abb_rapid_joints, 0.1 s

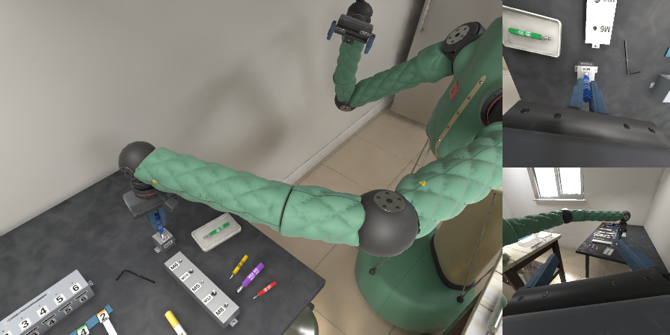R joints 38 25 -9 144 -96 69 -9, 513 -55 366, 23 97 -7, 95 -21 22, 110. L joints 94 45 -95 62 93 -89 -29, 977 497 99, 0 0 -100, 71 70 0, 11. Torso joints 596. Camera 661 1010 798, 11 -73 -68, -99 -14 -1
T_ROB_R: MoveAbsJ [38.3,24.7,-8.8,143.9,-95.7,69.5,-9.0], vmax, fine, tool0;
T_ROB_R: g_MoveTo 110.0;
T_ROB_L: MoveAbsJ [93.8,45.1,-94.7,61.5,93.0,-89.3,-29.3], vmax, fine, tool0;
T_ROB_L: g_MoveTo 11.4;
Set_torso [595.7];

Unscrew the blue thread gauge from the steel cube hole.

T_ROB_R: MoveAbsJ [38.6,24.7,-8.8,143.8,-95.6,69.5,-8.8], vmax, fine, tool0;
T_ROB_L: MoveAbsJ [94.5,44.9,-95.7,61.3,93.8,-88.9,-1.0], vmax, fine, tool0;
T_ROB_L: g_MoveTo 8.4;
Set_torso [593.1];
